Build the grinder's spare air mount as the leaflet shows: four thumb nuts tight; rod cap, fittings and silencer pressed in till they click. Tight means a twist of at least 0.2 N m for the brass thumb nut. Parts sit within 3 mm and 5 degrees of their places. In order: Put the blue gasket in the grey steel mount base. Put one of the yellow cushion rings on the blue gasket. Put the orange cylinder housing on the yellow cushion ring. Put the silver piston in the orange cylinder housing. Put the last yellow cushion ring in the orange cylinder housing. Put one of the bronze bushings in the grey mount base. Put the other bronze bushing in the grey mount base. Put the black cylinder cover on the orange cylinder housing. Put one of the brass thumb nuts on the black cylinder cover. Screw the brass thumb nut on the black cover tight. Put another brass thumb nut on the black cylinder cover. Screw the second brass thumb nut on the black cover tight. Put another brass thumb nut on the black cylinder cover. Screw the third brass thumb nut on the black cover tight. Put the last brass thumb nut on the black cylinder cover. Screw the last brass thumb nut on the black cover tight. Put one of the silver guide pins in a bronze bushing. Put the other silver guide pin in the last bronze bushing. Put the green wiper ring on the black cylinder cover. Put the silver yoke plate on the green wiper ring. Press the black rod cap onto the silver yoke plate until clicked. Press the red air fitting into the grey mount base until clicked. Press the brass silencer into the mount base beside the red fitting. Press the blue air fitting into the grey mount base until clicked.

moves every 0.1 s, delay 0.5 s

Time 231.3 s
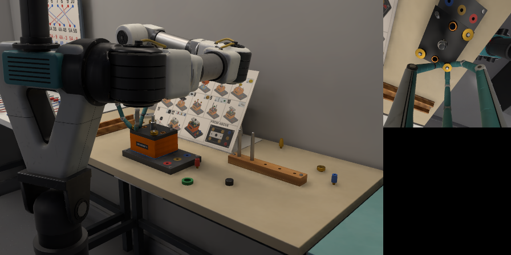C518 R452604584500600500418500443018t500485699i513508699m488508699e524544534

R499498499500523500500t500499500i500501500m499500500
R499497499500488500500t500499500i501501500m499501500
R499497499500459500500t500499500i501501500m498500500
R499497499500441500500t500498500i501501500m498500500
R499497499500432499500t500496500i503501500m497502500
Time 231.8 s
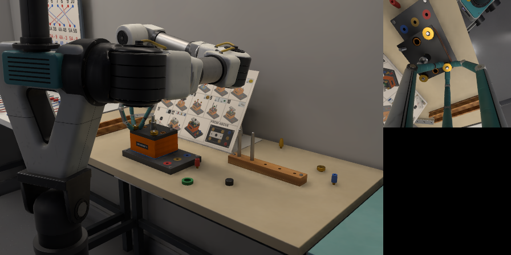C518 R452604584500600500405500532019t500485699i514508699m488509699e524547533

R499497500500430499500
R499497500500428499500m498501500
R498498500500428500500t500499500m498500500
R498498499500428500500
R498499499500428500500
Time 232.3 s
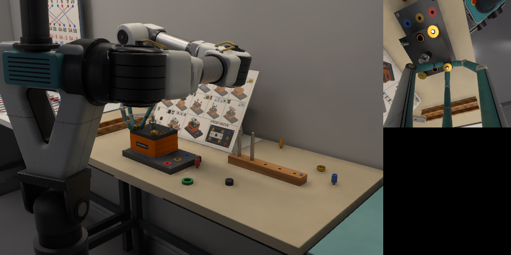C518 R452603584500600500401500487026t500481700i517510700m484510699e524545533

R499499499500428500500
R499500499500428500500
R499501499500428500500
R499502500500428500500
R499502500500428500500
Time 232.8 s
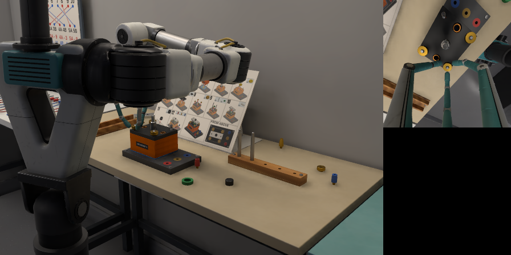C518 R452602584500600500455500410031t500478700i519511700m481511699e524543534

R499501500500428500500
R499502500500431500500t500503500i498498500m502498500
R499501499500448500500t500505500i496497500m507495500
R499500499500467500500t500505500i496497500m504497500
Rt500505500i496497500m501500500
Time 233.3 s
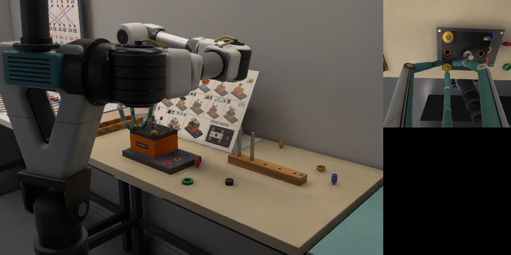C518 R452603584500600500550500413030t500478700i517511699m481511699e524542534

R499500500t500501500i495497500m500501500
Rt500507497i491495496m511495496
Rt500515494i483489492m522488491
Rt500519493i480487491m524486490
Rt500515495i484490493m518488493
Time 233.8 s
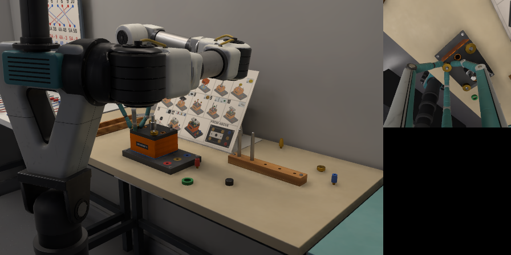C518 R452604584500600500592500462022t500483700i514509700m484508700e524541534

R498499499500501500500t500517494i481488492m521486491
R499499499500508500500t500520493i477485490m524483489
R499499499500515500500t500521492i476485489m525483488
R499499499500521500500m525482488
R498499500500524500500
R498499500500525500500
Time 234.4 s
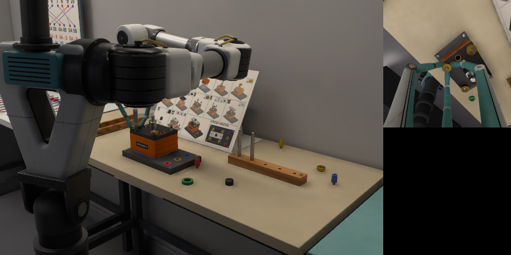C518 R452604584500600500593500463018t500484699i512508699m486508699e524541534

R498499500500526500500
R499499500501526500500
R499499500501526500500i476484489m524481489
R499499500500526500500t500522492i474483487m526480487
R498499500500526500500t500525490i471481485m529477484
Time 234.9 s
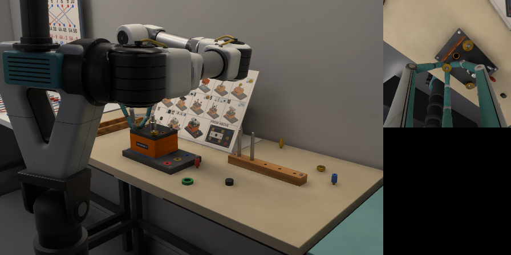C518 R452604584500600499581500441018t500485699i512508699m487508699e524542533

R498499500500526500500t500528489i468479483m533475482
R498499500500526500500t500529488i466478481m534474481
R498499500500526500500
R498499500500526500500m533474481
R499499500500526500500
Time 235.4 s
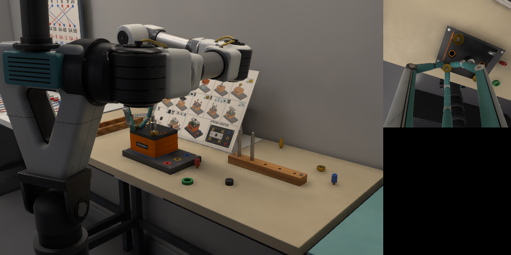C518 R452604584500600500555500416017t500485699i512508699m487509699e524542533

R499499500500525499500
R499499500500525499500i465480481m532472481
R499499500500526499500
R499499500501526500500i463481481m530470481
R499499500501526500500
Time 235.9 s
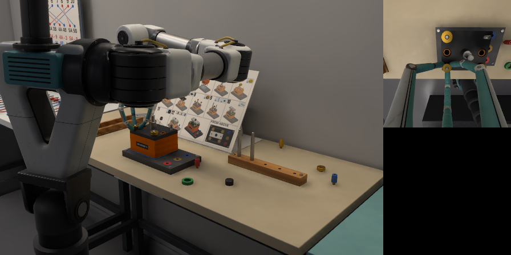C518 R452604584499600500522500403017t500485699i513507699m488509699e524543533

R500499500500526500500i463483481m529469481
R500499501500526500500
R500499501500527500500i462484482m527468482
R500499500500526500500i462485482m527466481
R500499500500519500500
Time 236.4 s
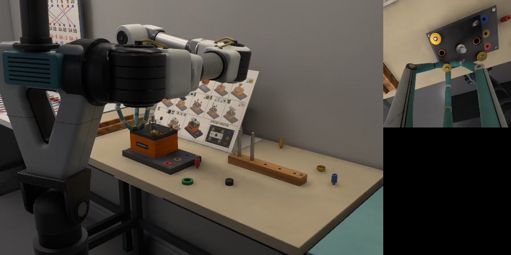C518 R452604584500600500488500401017t500485699i514505699m489510699e524543533

Ri459486480m528472482
Rm527491488
Rt500522491i466481482m526502490
R491498499500500500500
Ri469481483
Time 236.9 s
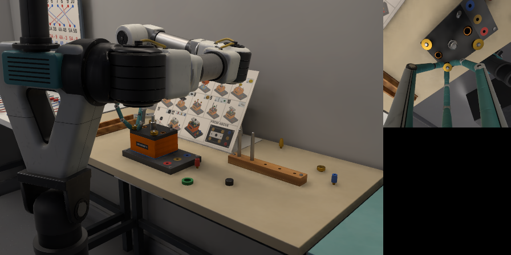C518 R452604584500600500456500410016t500487698i516506699m488494696e524544534

R491498498500498500500t500516493i476485488m517496492
R491498499500493500500t500505498i492495497m507500498
R491497499500489501500t500499500i500501500m500501500
R492497499500489501500t500499500i500501500m500502500
R493497499500489501500t500499500i500501499m500503500
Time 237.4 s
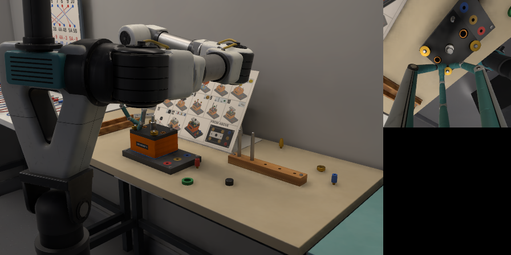C518 R454604584500600500452500412010t500492696i508507698m494486692e524544533

R495496498500476500500i499501499m501503500
R495494498500459500500t500496500i502502499m496508501
R496494498500444500500t500489501i506503500m490516504
R498496498500437500500t500487502i508503501m489517505
R500498499500434500500t500492502i506502501m491516505
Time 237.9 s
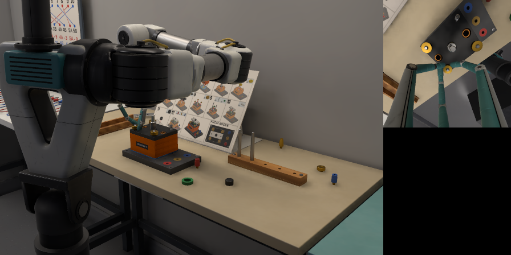C518 R453604584500600500461500408019t500487697i513509699m490485693e524543534

R500499499500434500500t500500501i502500501m497511503
R499499499500434500500i500499500m500507501
R500499500500434500500
R500500500500434500500
R499499499500434500500
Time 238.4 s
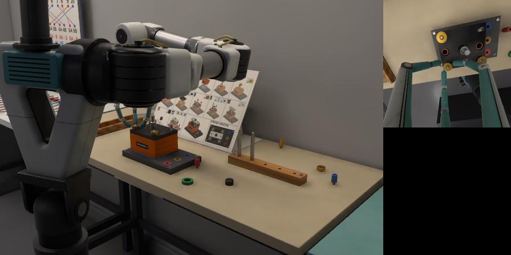C518 R452602584500600500528500404036t500473699i521513699m479505698e524542534

R499499499500434500500
R499499499500433500500
R499499500500433500500
R498499499500437500500
R498499500500454500500
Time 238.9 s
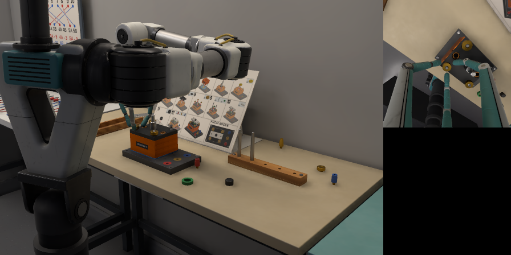C518 R452602584500600500593500462036t500476699i521512699m479512699e524540533

hold
hold
R499499499500496500500
hold
hold
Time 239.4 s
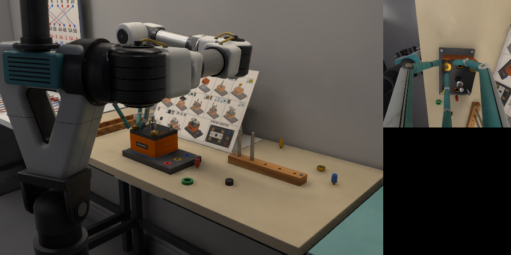C518 R452603584500600500589500545036t500476699i521512699m479512699e525540533

hold
R499501500t500502500i498499500m502499500
R499504500t500505499i494497498m506497498
Rt500502500i499499500m502499500
Rt500505499i494496499m507497499
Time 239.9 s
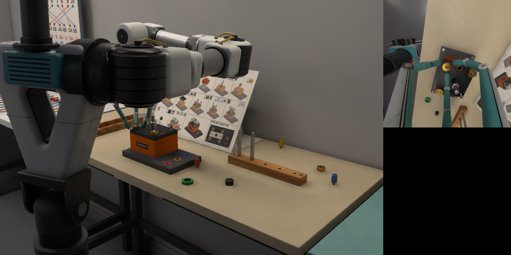C518 R452602584500600500584500554036t500476699i521512699m479512699e525540533

Rt500499501i502501501m498501501
Rt500501501i500500501m500500501
Rt500499501i498499501
hold
Rt500499500i495498500
Ri495498500
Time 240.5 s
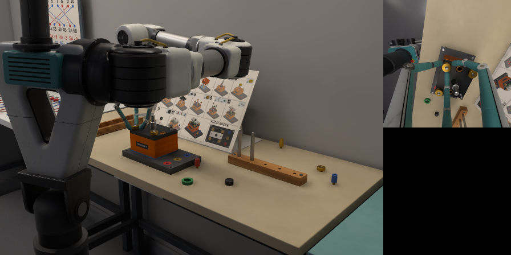C518 R452604584500600500584500553024t500481699i516509699m484509699e525540533

Rt500505498i495497498m505497498
Rt500514496i486492494m515491495
Rt500520493i477487489m523487490
Rt500514496i483490493m517490494
Ri483490493
R499499499m515490494
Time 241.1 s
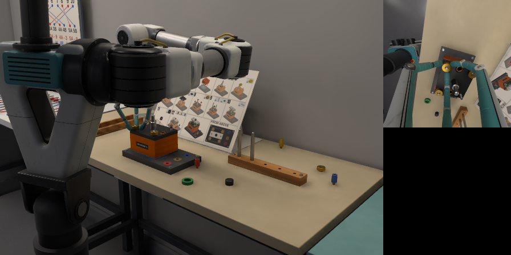C518 R452604584500600500585500553024t500480700i513508700m483510700e525540533

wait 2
R499499499500505500500t500518494i476486489m521486491
R499499499500511500500t500519493i475485488m523485490
R499499499500515500500i474485488
R498499499500517500500t500521492i472485486m524484488
R498499500500517500500t500524491i468484484m527482486
R498499500500518499500t500526490i464482482m531480484
R499499499500518499500t500524491i466484483m529480485
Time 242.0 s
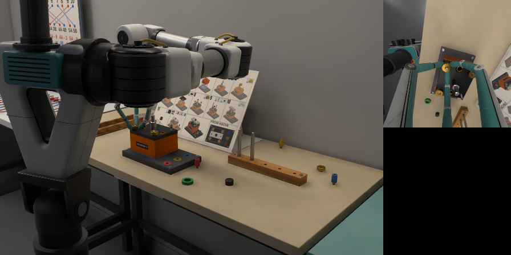C518 R452604584500600500587500550018t500483698i512507699m487509699e525540533

R499499499500518500500t500518493i473489488m522483489
R499499499500517500500t500518494i472491488
R499499499500517500500i471492488m521481489
R499499499500517500500t500519493i469492487m522479488
R499499499500517500500t500522492i465491484m525476486
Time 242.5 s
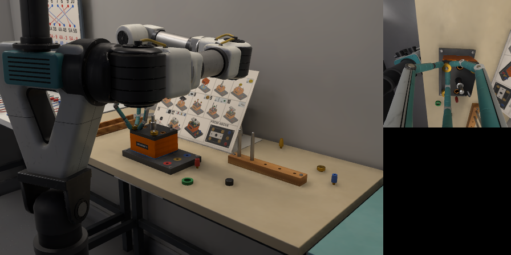C518 R452604584500600500596500528017t500484698i513504699m488510698e524540533

R499499499500513500500t500525491i461490482m527473484
Rt501526490i459490481m528471482
Ri459492481m528470482
Rt501525490i459493481m527469482
hold
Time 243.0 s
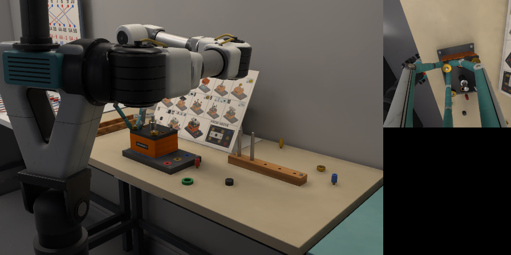C518 R452604584500600500600500505017t500485698i513503698m489512698e524541533

Rt501525490i458494481m527468482
Rt501525490i458495481m527467481
R499498498500504500500
R499498498500508500500t501525490i457497481m526466482
R499498498500511500500
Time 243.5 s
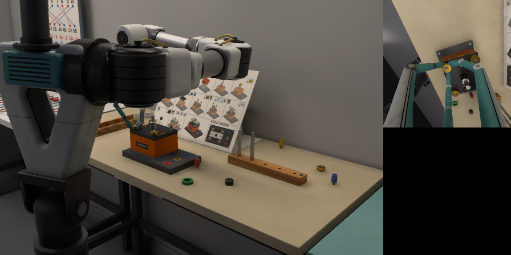C518 R452604584500600500600500499016t500485698i513502698m489512698e524541533

R499499498500513500500
R499499498500514500500t501525490i457498481m526465481
R499499498500513500500
R499499498500510500500t501525490i456499481m526464481
hold
Rt501525490i456500480m525463480
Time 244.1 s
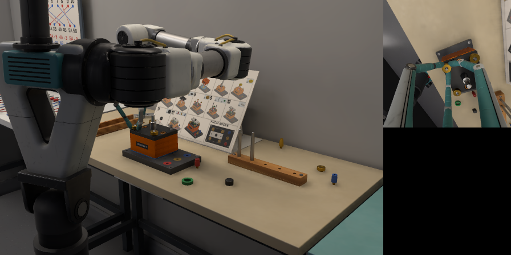C518 R452604584500600500599500489016t500485698i512503698m489511698e525541533

hold
Rt501525490i455501480m525462480
Rt501525490
R498498497499499500500t501525490
R498498497499493500500t501525490
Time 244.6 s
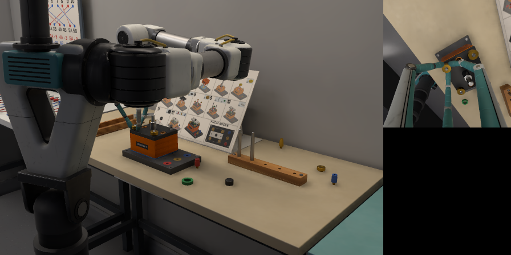C518 R452604584500600500597500477016t500485698i512503698m488511698e525541533

R498499497500487500500t501519493i467495486m525476486
R498499497500487500500t500506498i489499497m508491497
Rt500499500i501500500m501501500
Rt500499500m499501500
R499499498t500498500i500501500m499501500
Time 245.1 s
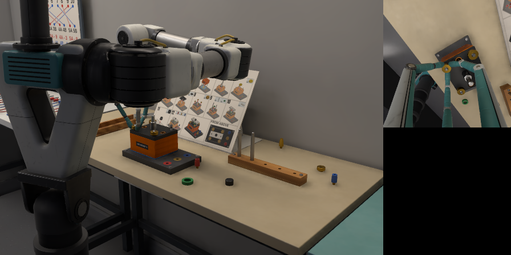C518 R452604585500600500598500479016t500485698i511504698m486509698e524541533

Rt500498500i500501500m498501500
Ri500501499
hold
R499495500t500501500i498501499
R500476500t500502500
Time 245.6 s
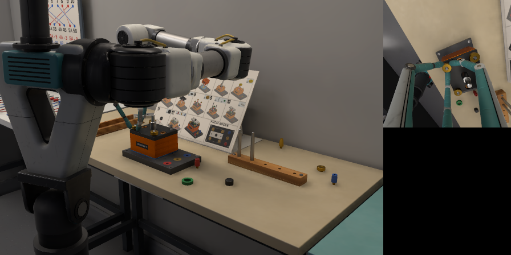C518 R452604584500600500600500490022t500483698i515505699m485511699e525541533

R503456500
R516445499e510467493
R532448499500499499500t500497501i505504501m498501500e521463484
R550465499t500493501i507505501m495501500e531474476
R561484499t500493501i507505501e537488470
R568499499
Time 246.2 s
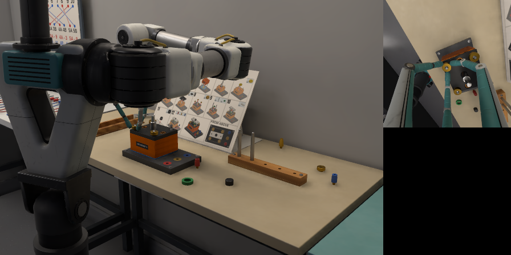C518 R452601584500600500600500490023t500482698i515506698m483511699e525538533

R571506499
R571509498t500499500
R571511498500499500500i500501500
R571511497
R572511496
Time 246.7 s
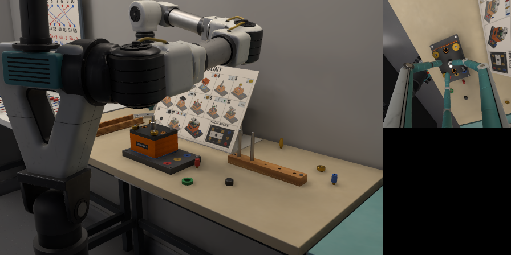C518 R468586584500600500600500491036t500476699i521511699m479512699e536529525

R571511494
R571511491
R571511488
R571510486
R570510483500499499500
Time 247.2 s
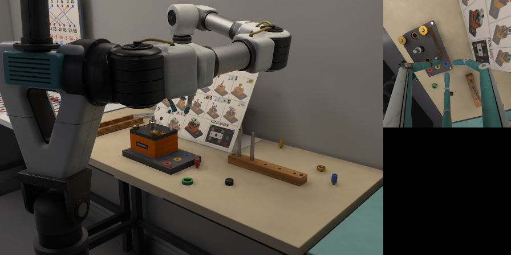C518 R497590583499600500600501492037t500475699i522512699m479512699e549532510

R569511481
R568511478
R567511476
R566510473e513502464
R566510471e512501463
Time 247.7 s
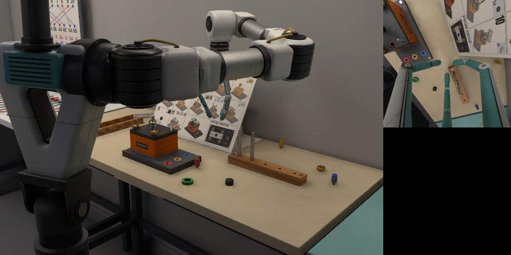C518 R526595580499600500600501492037t500475699i522512699m479512699e558535496

R565511469
R565511468500499500500
R564510468
R564511467
R563513467
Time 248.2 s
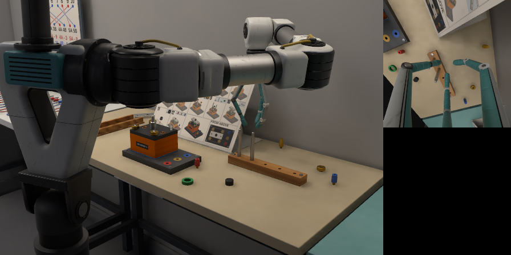C518 R553600571500600500600500493037t500475699i522512699m479512699e564536481

R561518468
R553529472
R541539477500499499500
R526536485
R513525492
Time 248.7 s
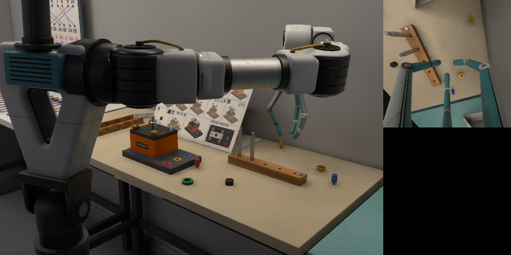C518 R579604559499600500600501494037t500475699i522512699m479512699e567538469

hold
hold
hold
hold
hold
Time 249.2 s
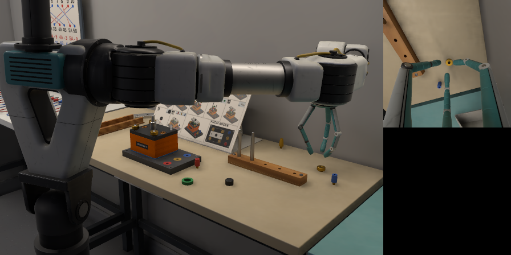C518 R597617549499600500600501495037t500475699i522512699m478512699e567542465

R497504501
R497510502500501499500
R497517502
R498520501
R498517500
R499512500t500502500i498499500m501499500
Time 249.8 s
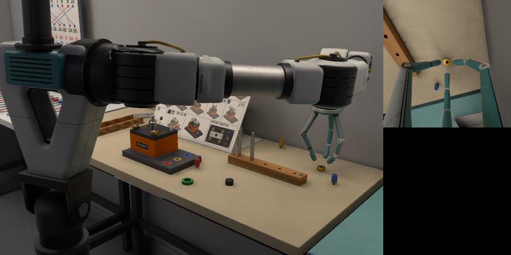C518 R598619549500600500600500495037t500475699i522512699m478512699e567542465

Rt500507500i494496500m506496500
Rt500511500i491495500m509495500
R498500499t500511500i491495500m509495500
Rt500502499i496498499m503498499
Rt500508496i488493495m512493495
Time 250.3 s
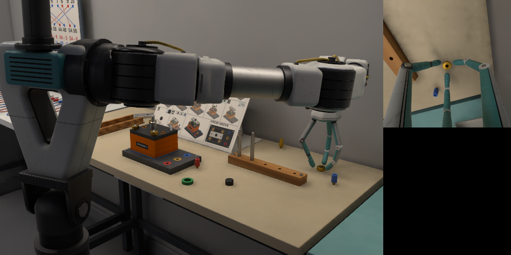C518 R598626550500600500600500494037t500475699i522512699m479512699e567545466

Rt500515493i479487490m521487490
Rt500518493i477486489m524487489
Ri477487490
Ri477488490m524486489
hold
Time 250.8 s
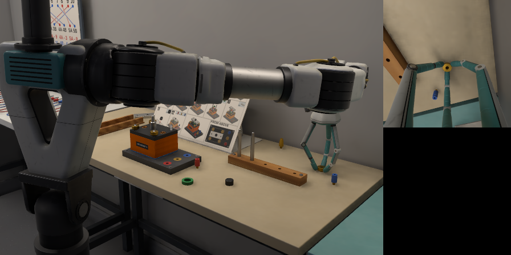C518 R598627550500600500600500494021t500483699i514509699m485508699e567545466

Rt500516495
hold
hold
hold
hold
